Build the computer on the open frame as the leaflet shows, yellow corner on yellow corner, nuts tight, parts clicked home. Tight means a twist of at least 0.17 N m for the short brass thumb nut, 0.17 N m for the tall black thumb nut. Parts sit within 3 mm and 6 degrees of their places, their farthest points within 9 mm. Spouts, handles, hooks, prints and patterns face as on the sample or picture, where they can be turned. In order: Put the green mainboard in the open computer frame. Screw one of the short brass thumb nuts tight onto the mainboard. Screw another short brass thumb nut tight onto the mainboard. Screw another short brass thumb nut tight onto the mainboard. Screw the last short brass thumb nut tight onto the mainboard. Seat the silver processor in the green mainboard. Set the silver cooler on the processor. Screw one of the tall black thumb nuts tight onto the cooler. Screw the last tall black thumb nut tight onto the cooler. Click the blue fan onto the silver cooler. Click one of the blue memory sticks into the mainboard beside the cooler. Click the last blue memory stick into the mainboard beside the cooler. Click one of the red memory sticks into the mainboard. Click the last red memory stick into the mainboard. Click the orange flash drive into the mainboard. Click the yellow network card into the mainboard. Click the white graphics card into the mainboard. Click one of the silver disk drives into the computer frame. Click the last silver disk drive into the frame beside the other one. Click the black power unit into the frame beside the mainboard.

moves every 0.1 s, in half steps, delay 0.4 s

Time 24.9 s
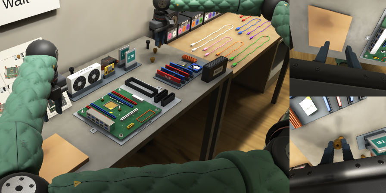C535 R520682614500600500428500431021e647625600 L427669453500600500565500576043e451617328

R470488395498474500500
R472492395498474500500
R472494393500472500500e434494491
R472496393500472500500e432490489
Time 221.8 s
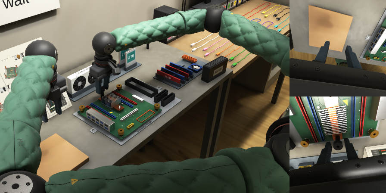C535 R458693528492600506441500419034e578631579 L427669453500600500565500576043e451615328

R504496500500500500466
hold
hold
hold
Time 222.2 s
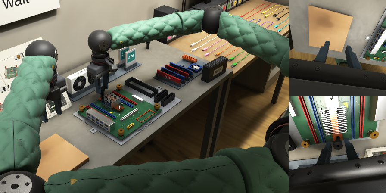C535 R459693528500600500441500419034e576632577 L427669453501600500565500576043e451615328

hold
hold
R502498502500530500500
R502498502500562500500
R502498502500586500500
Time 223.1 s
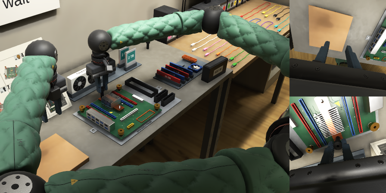C535 R458693528500600500420500440021e576632577 L427669453501600500565499576043e451615328

R504498502500606500500
R504498502500610498500
R504498502500610498500
R504498502500608498500
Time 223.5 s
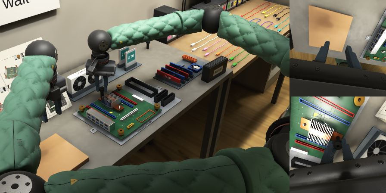C535 R458693528500600500401500514021e576631577 L427669453501600500565499576043e451615328

R506498502500608498500
R506498502500608498500
R506498502500606498500
R506498502500606498500e488504492
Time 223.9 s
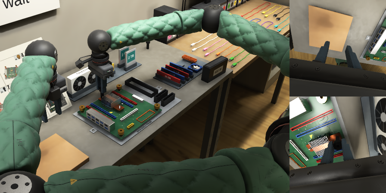C535 R458693528500600500442500582021e576631577 L427669453501600500565499576043e451615328

R506498502500608498500
R506498500500608500500
R506498500500606500500
R506498500498608500500e488500492
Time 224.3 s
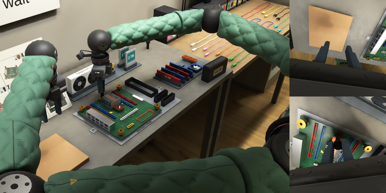C535 R458693529500600500519500598021e576631577 L427669453501600500565499576043e451615328

R506498500498606500500
R506498500500608500500
R506498500500606500500
R506498498500608500500
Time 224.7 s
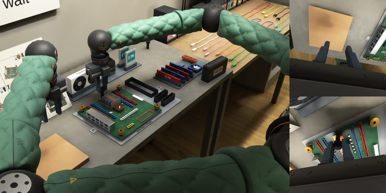C535 R458693529500600500578500562021e576630577 L427669453501600500565499576043e451614328

R504498498500604500500
R504498498500590500500
R504498500500572500500
R504498500498542500500
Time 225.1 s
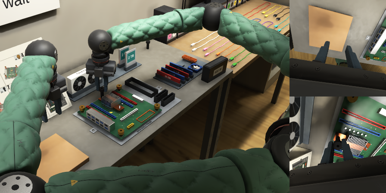C535 R458693529500600500597500477021e576629577 L427669453501600500565500576043e451615328

R504498500500514500500
hold
hold
R504498500500470500510
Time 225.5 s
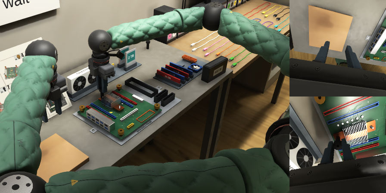C535 R459693529500600500566500425021e576628577 L427669453501600500565500576043e451616328

R504498500500438500500
R504498500500414500500
R502498500500400500500e486510492
R502496498500394500500
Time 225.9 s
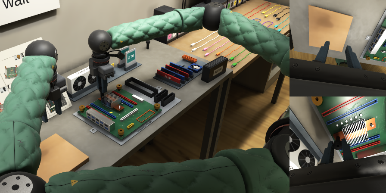C535 R459693529500600500566500425021e576628577 L427669453501600500565499576043e451616328

R502496498500396500500
R502500500500394500500
R502496500500396500500
R502496500500396500500
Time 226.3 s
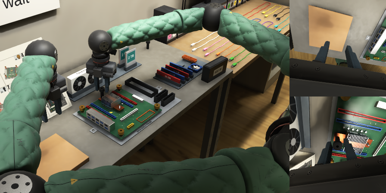C535 R459693529500600500596500473031e576629577 L427669453501600500565499576043e451615328

R502498500500394500500
R504498500500392502500
R504496500498392502500e490508494
R502496500500396500500
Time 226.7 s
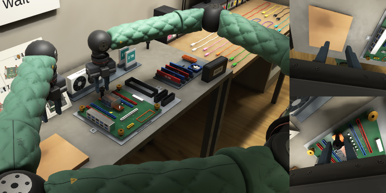C535 R458693529501600500581500559031e576630577 L427669453501600500565499576043e451615328

R502496500500394500500
R504498500500392500500
R504498502500394500500
R502496500500396500500
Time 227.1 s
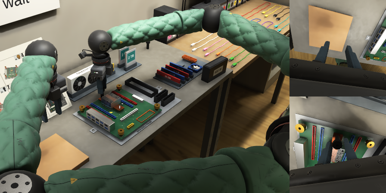C535 R458693529500600500513500599031e576631577 L427669453501600500565500576043e451615328

R502496500500396500500
R504496500500394500500
R504496500498392500500
R502496500498394500500e488506492
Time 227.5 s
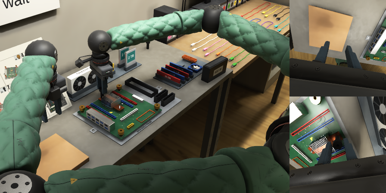C535 R458693529501600500437500578031e576631577 L427669453501600500565499576043e451615328

R502498500500394502500
R502496500500394502500
R504496500500396500500
R504496500500396500500
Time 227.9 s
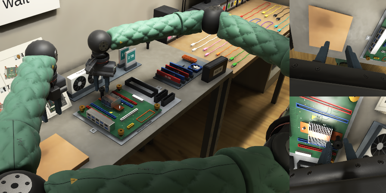C535 R458693529501600500400501508031e576632577 L427669453501600500565499576043e451615328

R504498500500394500500
R502498500500394500500
R502498500500394500500
R504498500500402500500
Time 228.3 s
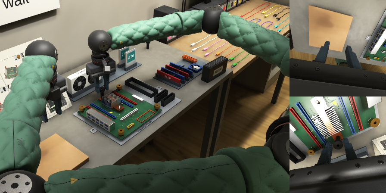C535 R458693529500600500425500434031e576632577 L427669453501600500565499576043e451615328

R504496500500420500469
R502496500500464500500e488502492 Le496506514
R502496500500522500500
R502496500500568500500
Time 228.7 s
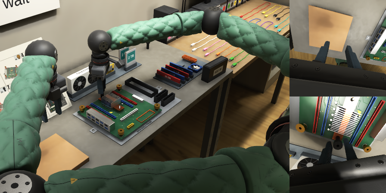C535 R458693529500600500495500400031e576633577 L427669453501600500565499576043e451615328

R502496500500594500500
R502496500500604502500
R502496502500604502500
R504496502500606500500
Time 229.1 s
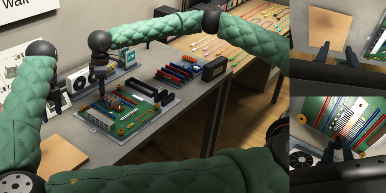C535 R458693529501600500504500400021e576632577 L427669453501600500565500576043e451615328

R504496502500606500500e486502492
R504498502500606500500 Le496504512
R504498502500604500500e488500492
R504498502500608500500
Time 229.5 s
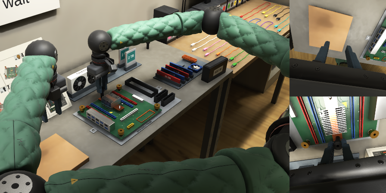C535 R458693528500600500432500426021e576633577 L427669453501600500565499576043e451615328

R504498502500604500500
R504498502500606500500
R504498502500606498500
R504498502500608498500
